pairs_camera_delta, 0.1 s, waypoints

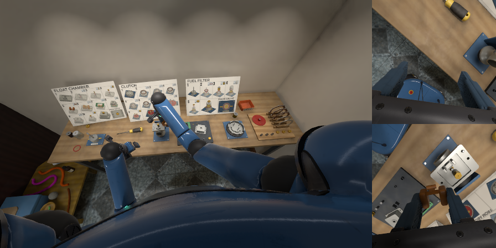R -135 -10 819, 2 51 86, -86 -43 27, 46. L -325 156 720, -11 20 97, 80 -56 21, 94. Base. Camera 864, 0 -54 -84

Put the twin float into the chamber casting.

R: position x=-49 y=-6 z=-2 rotation rx=-0.1 ry=-16.0 rz=-25.2 grip=-10 | L: position x=+1 y=+1 z=+0 rotation rx=-0.2 ry=+0.2 rz=-0.1 | base forward=+0 left=+0 turn_left=+0.0
